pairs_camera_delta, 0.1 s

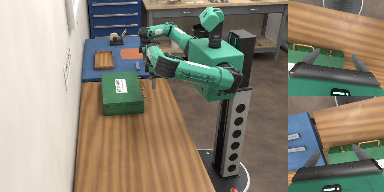R 10 -234 2286, 1 88 48, 13 47 -87, 110. L 50 -81 2002, 1 87 49, 12 48 -87, 110. Base. Camera 1064, -1 -88 -48

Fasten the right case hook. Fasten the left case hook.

done
